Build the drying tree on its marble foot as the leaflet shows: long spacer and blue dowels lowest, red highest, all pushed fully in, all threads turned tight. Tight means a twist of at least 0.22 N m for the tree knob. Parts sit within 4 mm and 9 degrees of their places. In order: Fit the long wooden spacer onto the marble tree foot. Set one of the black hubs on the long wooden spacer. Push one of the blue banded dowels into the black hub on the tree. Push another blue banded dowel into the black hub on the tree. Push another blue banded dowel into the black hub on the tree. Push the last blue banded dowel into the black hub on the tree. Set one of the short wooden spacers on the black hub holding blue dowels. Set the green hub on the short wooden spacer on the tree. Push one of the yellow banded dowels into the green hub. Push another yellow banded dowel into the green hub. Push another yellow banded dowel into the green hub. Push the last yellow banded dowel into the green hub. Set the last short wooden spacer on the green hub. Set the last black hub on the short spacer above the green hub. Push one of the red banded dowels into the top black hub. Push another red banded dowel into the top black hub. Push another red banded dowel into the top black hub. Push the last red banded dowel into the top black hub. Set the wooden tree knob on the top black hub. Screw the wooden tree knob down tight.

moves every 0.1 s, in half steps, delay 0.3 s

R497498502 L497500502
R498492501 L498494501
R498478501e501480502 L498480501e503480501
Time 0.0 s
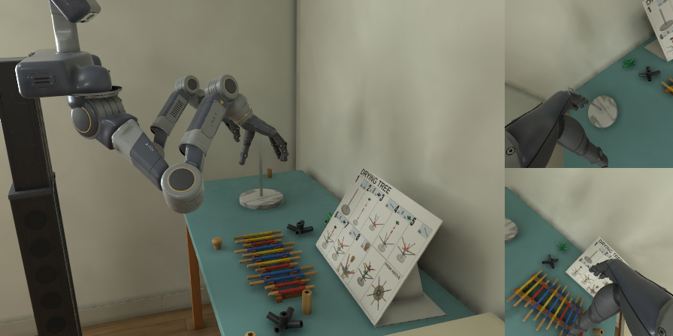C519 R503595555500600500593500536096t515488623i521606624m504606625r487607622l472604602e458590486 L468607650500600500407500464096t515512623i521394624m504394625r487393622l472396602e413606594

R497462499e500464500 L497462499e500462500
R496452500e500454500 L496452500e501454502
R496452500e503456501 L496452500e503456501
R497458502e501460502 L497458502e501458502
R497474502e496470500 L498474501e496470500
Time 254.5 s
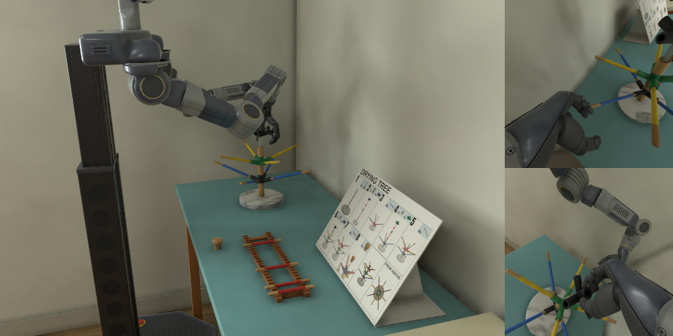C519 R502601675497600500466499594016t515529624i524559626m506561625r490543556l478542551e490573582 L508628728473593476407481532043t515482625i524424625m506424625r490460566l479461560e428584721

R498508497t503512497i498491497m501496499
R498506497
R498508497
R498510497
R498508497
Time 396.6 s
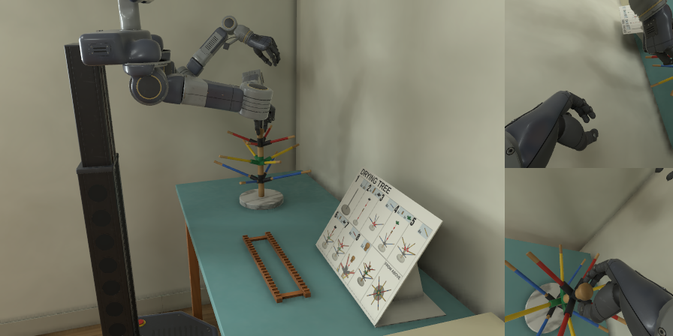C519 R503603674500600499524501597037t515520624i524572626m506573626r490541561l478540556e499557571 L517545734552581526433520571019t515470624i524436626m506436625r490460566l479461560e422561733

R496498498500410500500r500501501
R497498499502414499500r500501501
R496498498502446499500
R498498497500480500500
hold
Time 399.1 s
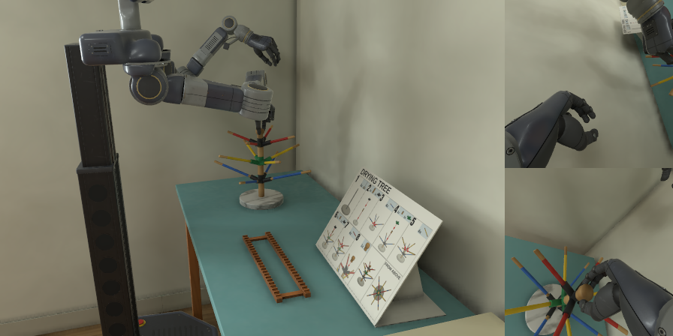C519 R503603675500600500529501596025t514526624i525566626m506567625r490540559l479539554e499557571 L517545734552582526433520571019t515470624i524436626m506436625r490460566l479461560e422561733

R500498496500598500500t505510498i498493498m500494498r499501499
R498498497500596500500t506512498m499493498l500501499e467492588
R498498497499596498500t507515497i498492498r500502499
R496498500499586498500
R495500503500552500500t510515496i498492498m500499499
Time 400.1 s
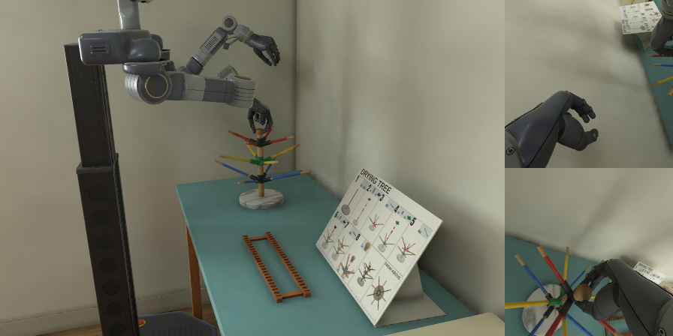C519 R502603674500600499599500484022t510527624i524566626m506563624r490543556l478541551e487554601 L517545733552581526433520571019t515470624i524436626m506436625r490460566l479461560e422561733

hold
hold
R499498498500500500500
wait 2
Rt510514497m500498500
Rt508511498i499492498
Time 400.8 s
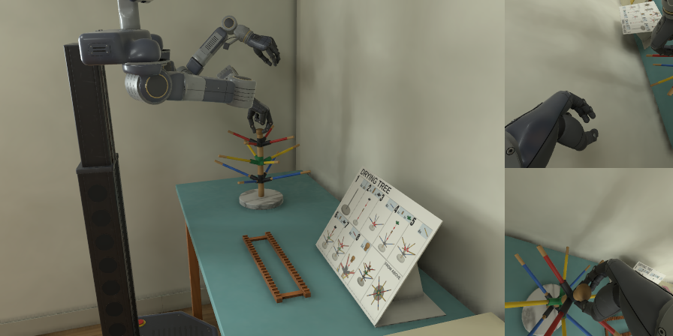C519 R502603674501600499599499484022t512527624i523566625m506562623r490543556l478541551e487554601 L517545733552581526433520571019t515470624i524436626m506436625r490460566l479461560e422561733

Rt503504500i500497500m500499500
Rt500499500i500501500m500501500
R498500501t500498500i500502500m500503500
Rt501497500i500504500m500505500
Rt501497500i500505500m500505500
Rt501497500i500503500
Rm500503500r500500501l500500501
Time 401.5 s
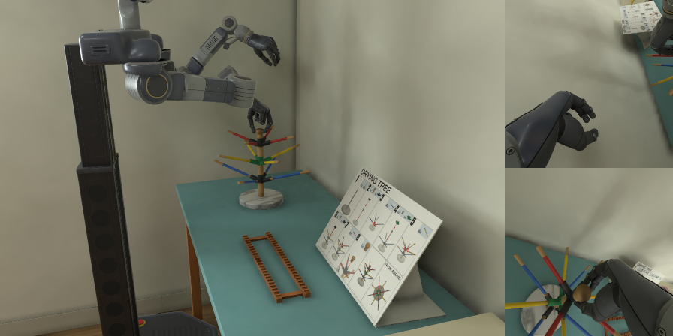C519 R503603674501600499599499484026t511524624i524568625m506563624r490543556l478541551e487554601 L517545734552582526433520571019t515470624i524436626m506436625r490460566l479461560e422561733

Rt502499500i500501500m500504501r500500503
Rm500504501r500499504l501498505
Rt502500500m501503501r500498507l500499503
Rm501502501l501497504
Rr500500503l501498503
Rt501500500r500500502
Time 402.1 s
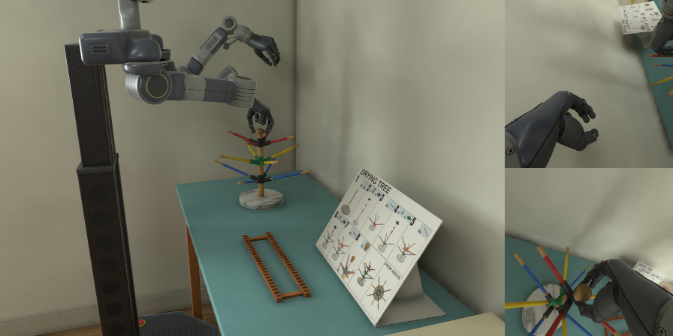C519 R503603674500600499599500484035t513521624i524572625m506570624r490542559l478541553e487554601 L517545733552582526433520571019t515470624i524436626m506436625r490460566l479461560e422561733

Rr500500502
Rl500501501
hold
Rl500501501
R499498498
R498500501503494501500r500499500l500500501
R498500501503462501500
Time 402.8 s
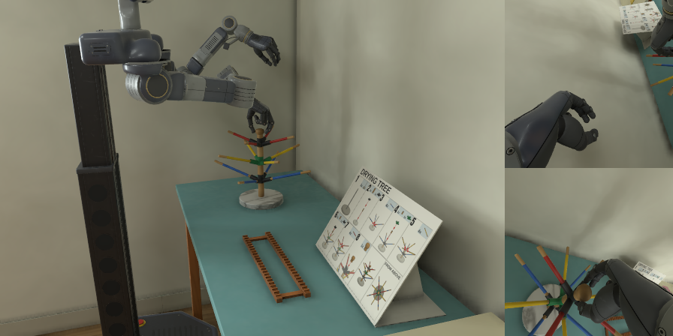C519 R503603674500600499599500484036t515521624i524572625m507572625r490541566l479538558e487554601 L517545733552582526433520571019t515470624i524436626m506436625r490460566l479461560e422561733

R499500498500426500500
R500498496500406500500e542500418
R500498496500402500500
R498498497500402500500e527504418
R496498498501406502500
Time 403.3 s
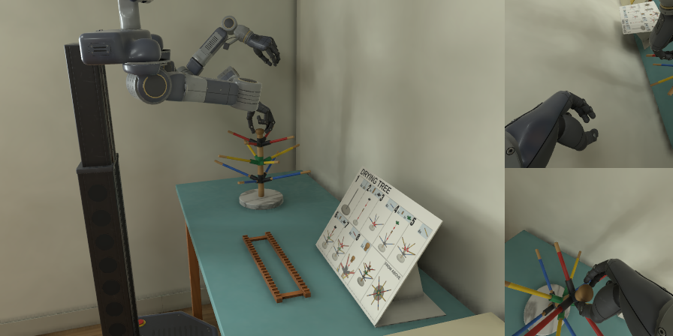C519 R503603675500600500599500513036t515521624i524572625m507572625r490540566l479539560e491555594 L517545734552582526433520571019t515470624i524436626m506436625r490460566l479461560e422561733

R497498499503438501500
R499498498
hold
R499498498500500500500
hold
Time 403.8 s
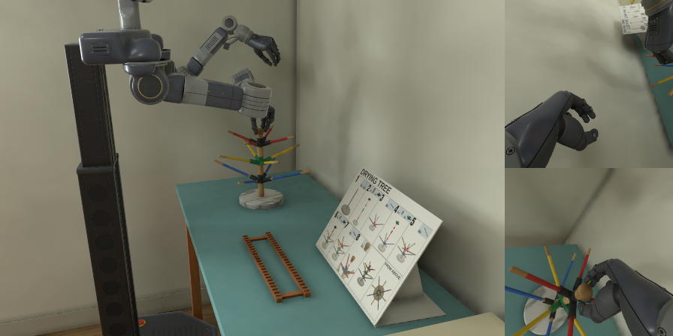C519 R503603675500600500558500581036t515521624i524572625m507572625r490540566l479539560e498556575 L517545733552582526433520571019t515470624i524436626m506436625r490460566l479461560e422561733

hold
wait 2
R496498498t500504500i500495500m500495500
R496500500
R496500500t500504500i500495500m500495500
R496498498500502500500t500504500i500495500m500495500
